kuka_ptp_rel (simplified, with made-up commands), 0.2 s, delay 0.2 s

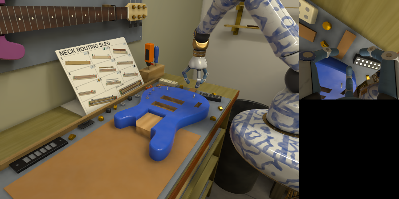R joints -10 37 -43 106 31 50 129, 476 -171 68, -1 -1 -100, -100 -5 1, 57, tips 0 -37 138, 31 18 138, -32 19 138. Torso joints 591. Base. Camera 135 755 459, 50 -74 -45, -82 -57 3

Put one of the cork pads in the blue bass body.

PTP_REL {A1 0.46, A2 0.70, A3 0.59, A4 0.22, A5 0.65, A6 -0.86, A7 -0.51}
GRIP(57.1)
